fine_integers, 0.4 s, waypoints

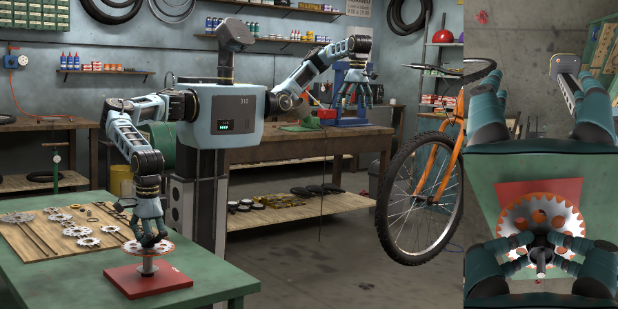R 481 -518 103, 0 2 -100, -100 7 1, 16, tips 19 -16 109, 19 16 109, -19 18 110, -19 -18 110. L 353 368 444, 0 0 -100, 0 -100 0, 112, tips 19 66 131, 19 -66 131, -19 -66 131, -19 66 131. Base. Camera 1721 -1132 595, -81 57 -17, 57 82 4
48134,-51842,10283,-21332,22899,284,1556,1857,-1580,10918,1857,1596,10879,-1857,1841,10954,-1857,-1820,10953,35266,36811,44425,31412,-5,-29,11170,1857,6606,13107,1857,-6609,13104,-1857,-6610,13103,-1857,6606,13105,0,0,0

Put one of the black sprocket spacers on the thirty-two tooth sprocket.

48106,-51853,9393,-21334,22911,181,2101,1857,-1973,10927,1857,1908,10900,-1857,2157,10957,-1857,-2217,10953,35268,36807,44422,31406,-5,-16,11170,1857,6606,13107,1857,-6609,13104,-1857,-6610,13103,-1857,6606,13105,-1,-3,-2
